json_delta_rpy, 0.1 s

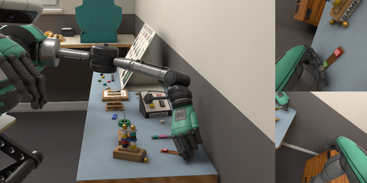R 373 -358 1056, 0 0 -100, 100 0 0, 96, tips 15 -12 123, 21 106 124, 4 106 125, -13 107 122, -28 104 102. L 700 -35 800, 38 1 -92, 11 99 6, 9, tips 18 -30 106, 18 -64 107, 6 -44 74, -10 -40 66, -22 -39 60. Base. Camera 705 -895 1249, -17 94 -30, 98 18 0

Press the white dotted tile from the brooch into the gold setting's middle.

{"left": {"grip": 0.02, "thumb": {"thumb_x": 0.0, "thumb_y": -1.5, "thumb_z": 0.0}, "index": {"index_x": 0.5, "index_y": 1.5, "index_z": 0.0}}}
